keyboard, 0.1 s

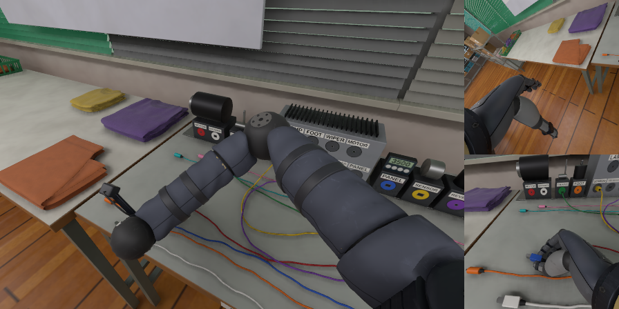R -217 489 370, -50 77 41, 63 0 78, 4, tips 16 33 125, 16 60 126, 6 44 74, -10 40 66, -21 39 59. L -581 80 -11, 0 100 0, 47 0 -88, 96, tips 15 12 123, 21 -106 124, 4 -106 125, -13 -107 122, -28 -104 102. Base. Head -28 38. Camera 1303, 0 62 79, 100 0 0

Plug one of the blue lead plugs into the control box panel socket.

R> x4 thumb 1 5 -2 index 1 -4 -2 middle 0 0 -1 ring 0 0 -1 little 0 0 -1
